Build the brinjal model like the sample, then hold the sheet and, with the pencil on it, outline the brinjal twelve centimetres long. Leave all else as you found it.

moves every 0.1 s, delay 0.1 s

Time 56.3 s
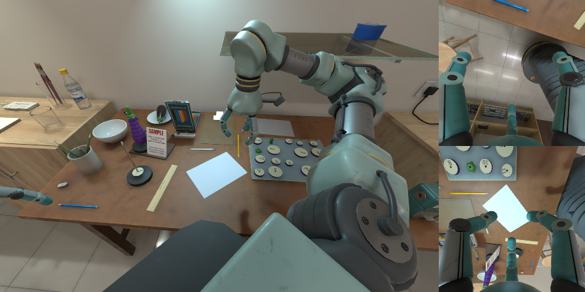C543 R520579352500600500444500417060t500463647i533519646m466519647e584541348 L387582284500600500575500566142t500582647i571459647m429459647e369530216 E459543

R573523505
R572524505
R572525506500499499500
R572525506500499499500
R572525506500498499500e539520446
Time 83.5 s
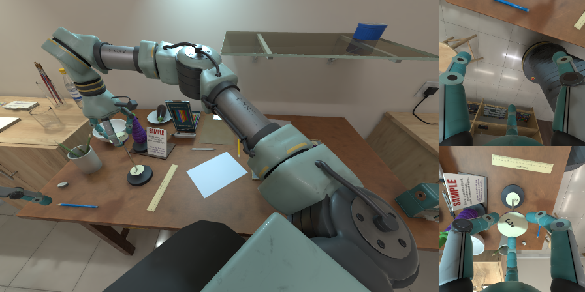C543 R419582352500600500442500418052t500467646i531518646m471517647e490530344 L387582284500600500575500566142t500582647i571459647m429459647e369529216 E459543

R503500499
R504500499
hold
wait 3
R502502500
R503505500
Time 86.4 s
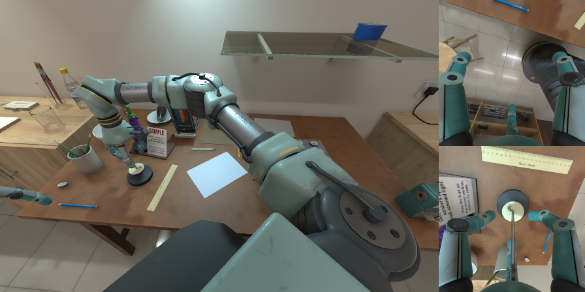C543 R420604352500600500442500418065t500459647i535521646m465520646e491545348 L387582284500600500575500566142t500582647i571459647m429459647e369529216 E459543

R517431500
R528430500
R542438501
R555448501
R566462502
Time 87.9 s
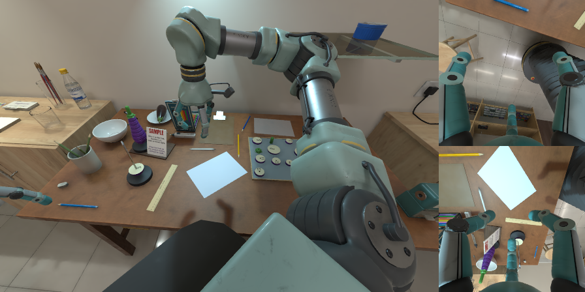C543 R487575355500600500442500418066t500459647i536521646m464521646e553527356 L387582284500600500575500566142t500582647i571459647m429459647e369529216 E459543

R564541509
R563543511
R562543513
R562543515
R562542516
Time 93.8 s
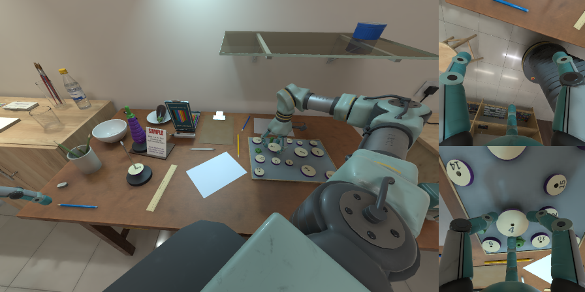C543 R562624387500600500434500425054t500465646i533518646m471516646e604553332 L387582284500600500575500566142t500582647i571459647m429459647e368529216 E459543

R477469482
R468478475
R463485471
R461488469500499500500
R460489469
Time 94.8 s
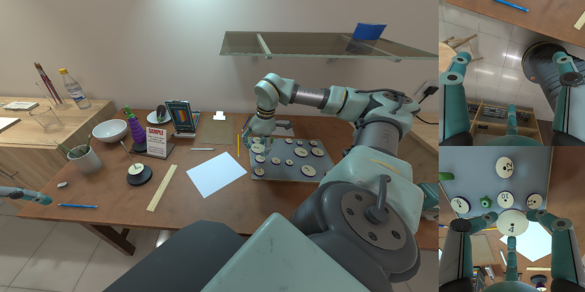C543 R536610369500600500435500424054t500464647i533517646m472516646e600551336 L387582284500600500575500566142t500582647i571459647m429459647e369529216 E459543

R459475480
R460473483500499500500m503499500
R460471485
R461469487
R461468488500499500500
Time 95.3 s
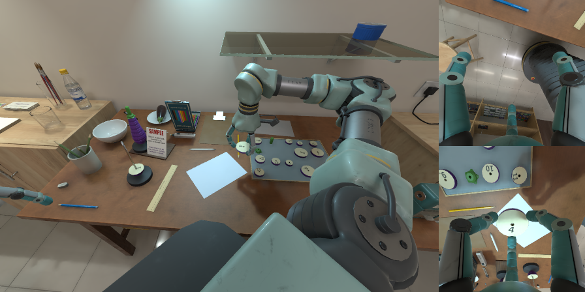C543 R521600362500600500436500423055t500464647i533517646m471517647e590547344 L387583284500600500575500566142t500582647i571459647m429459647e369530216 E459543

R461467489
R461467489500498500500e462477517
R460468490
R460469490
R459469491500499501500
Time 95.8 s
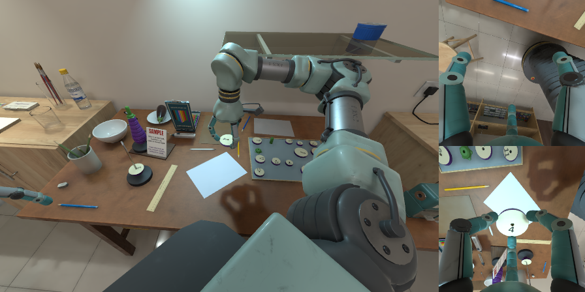C543 R505588359501600500437500422055t500464647i533517646m472517647e576539351 L387582284500600500575500566142t500582647i571459647m429459647e369530216 E459543

R459470491500499501500
R459470492500498501500
R458472493
R456474493500498500500
R455477493
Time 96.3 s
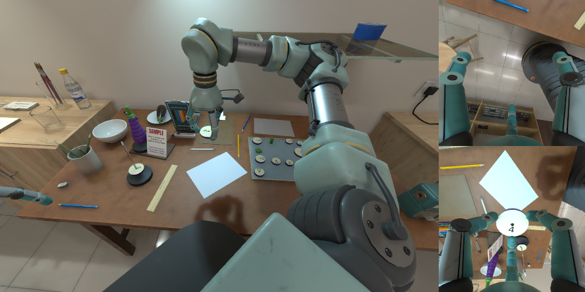C543 R489577356500600500439500421055t500464647i533517646m472517647e560531355 L387582284500600500575500566142t500582647i571459647m429459647e369530216 E459543

R454481493500498500500
R452485494
R451489494
R450493495500499501500
R450496495
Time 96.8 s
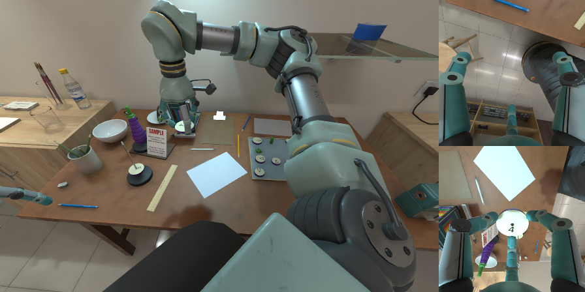C543 R470571354500600499440500420055t500464647i533517646m472517647e542524357 L387582284500600500575500566142t500582647i571459647m429459647e369530216 E459543

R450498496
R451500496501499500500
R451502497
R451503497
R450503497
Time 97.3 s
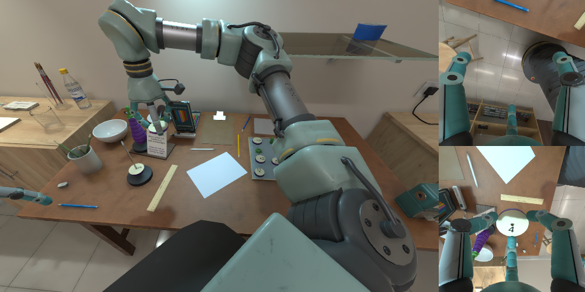C543 R451571353501600500441500419055t500464647i533517646m472517647e522523355 L387582284500600500575500566142t500582647i571459647m429459647e369530216 E459543

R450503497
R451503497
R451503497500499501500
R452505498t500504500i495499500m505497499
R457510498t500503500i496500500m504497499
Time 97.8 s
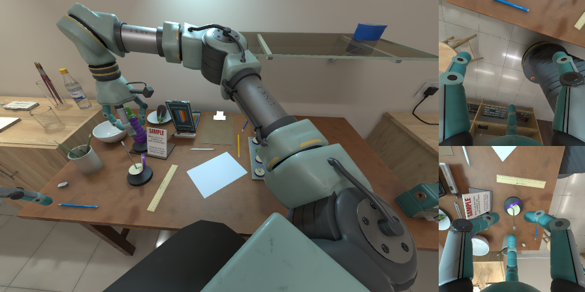C543 R431573352501600499442500419048t500467646i529515645m474515646e503523349 L387582284500600500575500566142t500582647i571459647m429459647e369530216 E459543

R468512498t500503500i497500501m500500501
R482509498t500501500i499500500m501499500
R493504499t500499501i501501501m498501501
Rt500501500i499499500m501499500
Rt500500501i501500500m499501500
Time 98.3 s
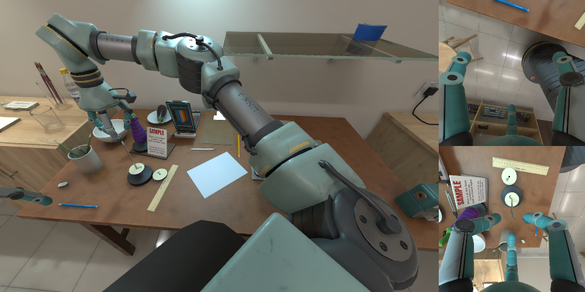C543 R421576352500600499442500418043t500470647i526515646m476514646e491526343 L387583284500600500575500566142t500582647i571459647m429459647e369530216 E459543

Rt500501500i499499500
R505499499500498500500t500494500i505503500m493504500
R514499500500493500500t500489500i509506501m489506501
R524499500500487500500t500490500m490505500
R534499501500481500500
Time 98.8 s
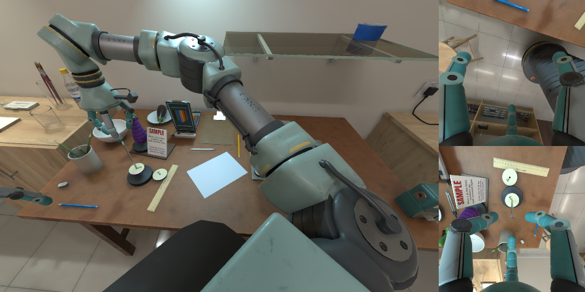C543 R422576352500600500445500416058t500463647i532518647m468518647e491526344 L387583284500600500575500566142t500582647i571459647m429459647e369530216 E459543

R539501501500477500500
R540505501500475500500
R538510501500475500500
R532516501500475499500
R525521501500475499500
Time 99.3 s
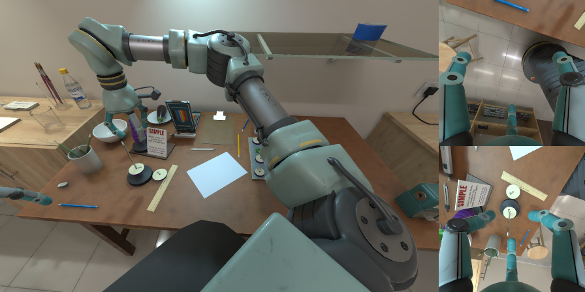C543 R436578353500600500473500404065t500459647i535520647m464520646e505525351 L387582284500600500575500566142t500582647i571459647m429459647e369530216 E459543

R518527500499474498500
R511531500499474498500
R506537499499475498500
R502542499499475498500
R500546499499475498500
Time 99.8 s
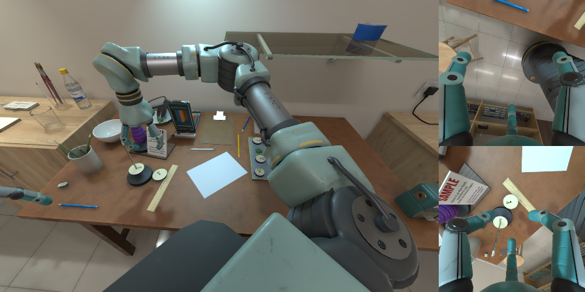C543 R442590353502600499508499400066t500459647i535520647m464520646e511530354 L387582284500600500575500566142t500582647i571459647m429459647e369530216 E459543

R499548499499475498500
R499549499500475499500
R498547499500476499500
R499544499500478499500
R499541499499483499500
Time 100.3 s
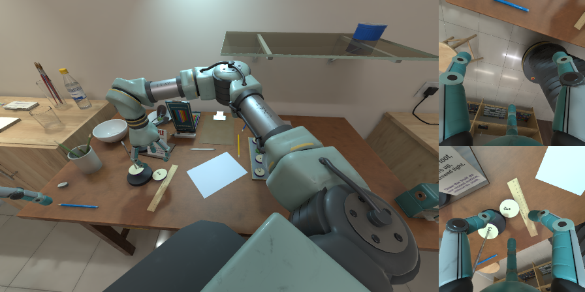C543 R441609353505600500540498408066t500459647i535520647m464520646e509540355 L387582284500600500575500566142t500582647i571459647m429459647e369530216 E459543

R499537499500489500500
R499531499
R500520499500498500500
R500510499
hold
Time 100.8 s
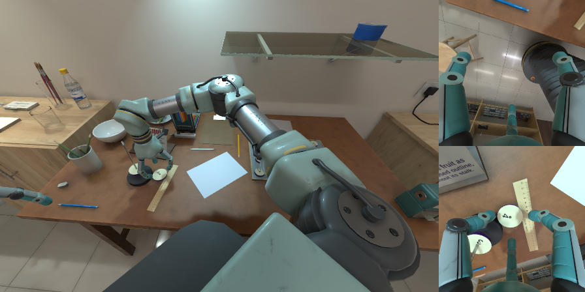C543 R440622353505600500551497414066t500459647i535520647m464520646e507549355 L387582284500600500575500566142t500582647i571459647m429459647e369530216 E459543

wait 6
R502498500
hold
hold
R502499500
hold
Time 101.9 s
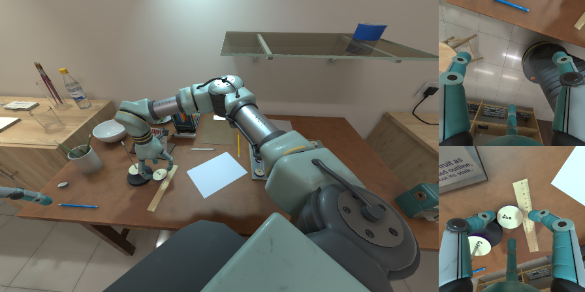C543 R440623353506600500551497414066t500459647i535520647m464520646e506549355 L387582284500600500575500566142t500582647i571459647m429459647e369530216 E459543

hold
R500507499
R499515498t500504500i497498500m504498500
R499519498i495497499
R500519499i498498500m502499500
R500514499t500503499i496497499m503498499
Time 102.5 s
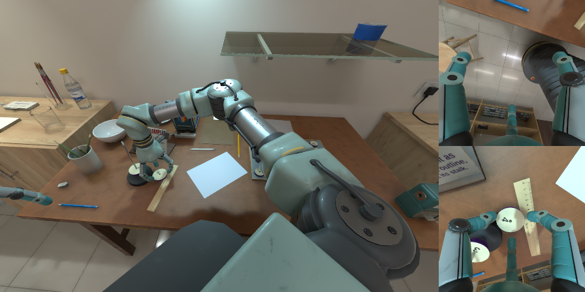C543 R440627353506600499551497414059t500463647i532519647m467519646e506552355 L387582284500600500575500566142t500582647i571459647m429459647e369530216 E459543

R501510500t500500499i501500500m501500500
R501508499t500499500i501501500
R501508499
hold
hold
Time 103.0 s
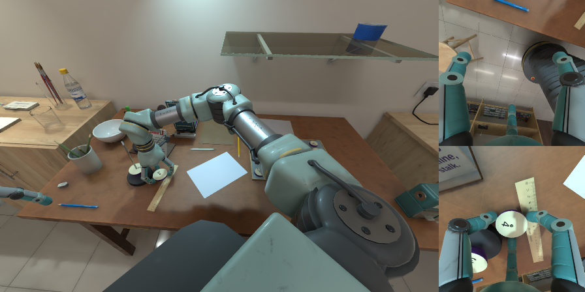C543 R440631353506600500551497414058t500463646i532518646m468519646e505555355 L387582284500600500575500566142t500582647i571459647m429459647e369530216 E459543

Rt500504500i497498500m503498500
Ri496498500
Rt500505500
Rt500499500i499500500m499500500
Rt500503499i496498499m503497499
Rt500504499i495497499m505497499
hold
Rm504497500
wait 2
R502499500
R502495500
R503491500
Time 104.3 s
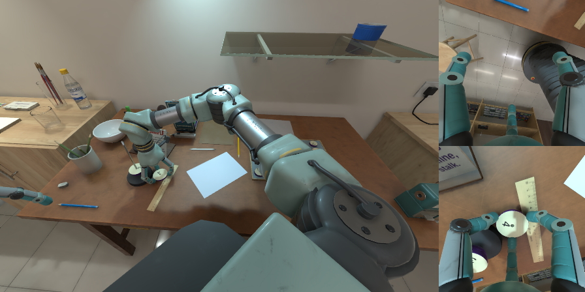C543 R440631353505600500551497414055t500465646i532518646m470518646e505555355 L387582284500600500575500566142t500582647i571459647m429459647e369530216 E459543

R503485500501501501500
R504477499501506502500
R505470499501511503500
R507464499500516503500
R507460500500518504500
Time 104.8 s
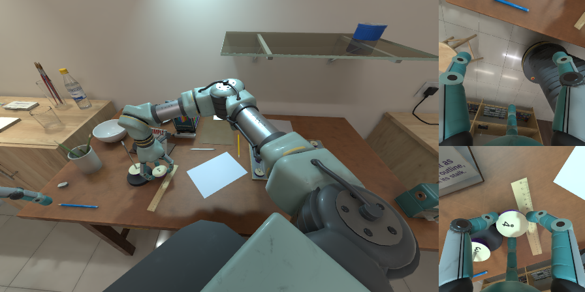C543 R441624353504600500546499411055t500465646i532518646m470518647e507551356 L387582284500600500575500566142t500582647i571459647m429459647e369530216 E459543

R506459500500519503500
R504458500500520502500
R503457499500521501500
R502454499500523501500
R502452499500524500500
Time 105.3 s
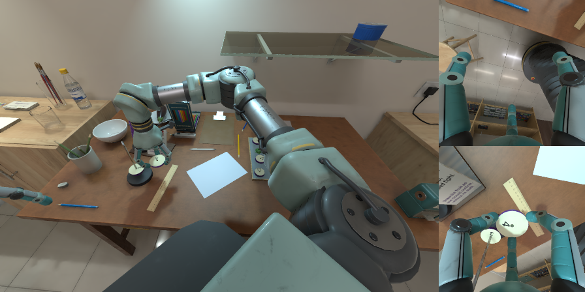C543 R442609353500600500520500402055t500465646i532518646m470518647e512544357 L387582284500600500575500566142t500582647i571459647m429459647e369530216 E459543

R501452499500524500500m505498498
R501451499500524500500
R500452499500523500500
R498455499500524500500
R493459499500524500500
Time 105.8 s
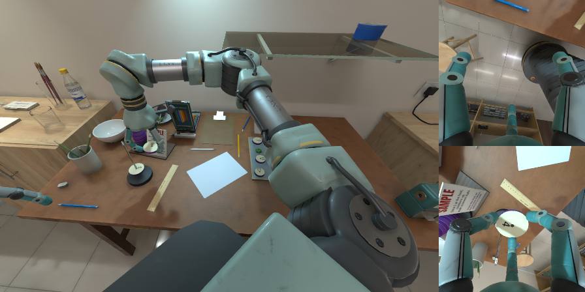C543 R442590353500600500488500401055t500465646i532518646m470518646e513534356 L387582284500600500575500566142t500582647i571459647m429459647e369530216 E459543

R484465499500524500500
R475472498500522500500
R467481498500520500500
R461489497500518500500
R460496497501518500500
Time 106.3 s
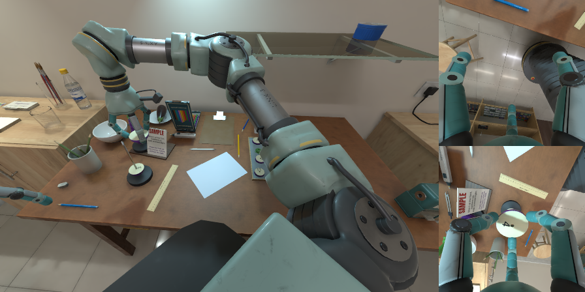C543 R434579353500600500458500409055t500465646i532518646m470518646e506526351 L387582284500600500575500566142t500582647i571459647m429459647e369530216 E459543

R462500497501517500500
R470507498501513500500
R479512499
R489512500
R496508500500501501500
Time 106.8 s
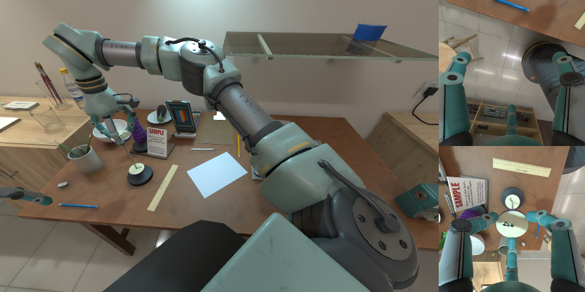C543 R421581352501600500443501418055t500465646i532518646m470518646e492527344 L387583284500600500575500566142t500582647i571459647m429459647e369530216 E459543

hold
hold
R501499499
hold
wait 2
R502502499
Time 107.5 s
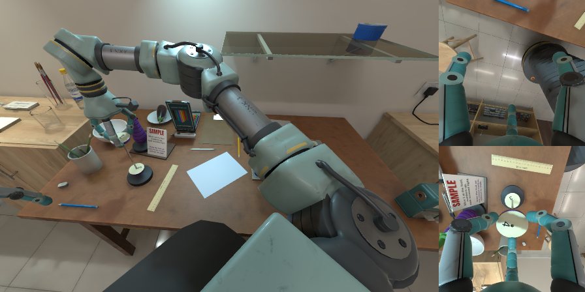C543 R420582352500600500442500418055t500465646i532518646m470518646e490529344 L387582284500600500575500566142t500582647i571459647m429459647e369530216 E459543

R502505499
R502510499
R501515500
R501525500
R501536500i495498499m504497499
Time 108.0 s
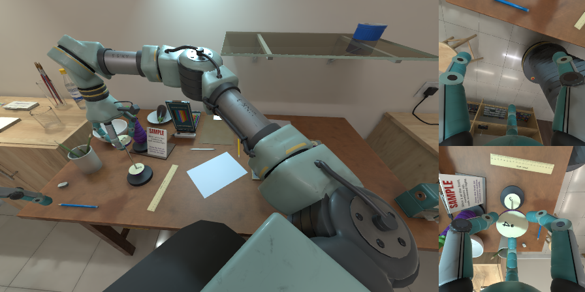C543 R420586352500600500442500418055t500465646i532518646m470518646e490531345 L387582284500600500575500566142t500582647i571459647m429459647e369530216 E459543

R502547499
R502552499
R502548499
R502538499t500502499i497498499m503498499
R502524499t500501500i499499500m501499500
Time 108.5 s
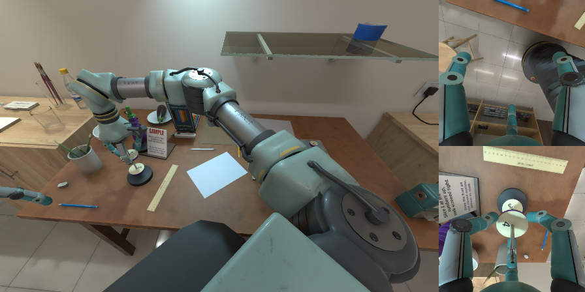C543 R420604352500600500442500418055t500465646i532518646m470518646e491542347 L387582284500600500575500566142t500582647i571459647m429459647e369530216 E459543

Rt500499500i501500500m499500500
Rt500498500i502501500m498501500
Rt500497500i503502500m497502500
Rt500497500
Rt500497500i501501500
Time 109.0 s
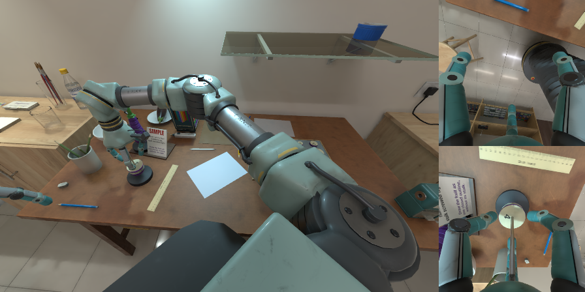C543 R420608352500600500442500418061t500462646i534519646m467519646e491546348 L387582284500600500575500566142t500582647i571459647m429459647e369530216 E459543

Rm499501500
Rm499501500
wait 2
R501487500t500499500i501501500m498500500
R502473500
R504454500t500499500
R509440499
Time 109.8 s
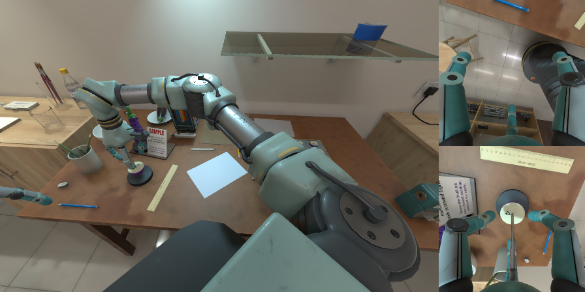C543 R420606352500600500442500418065t500460646i535520646m465520646e491544347 L387582284500600500575500566142t500582647i571459647m429459647e369530216 E459543

R519433500
R530432500
R544439502
R555448501
R566461502e558482518
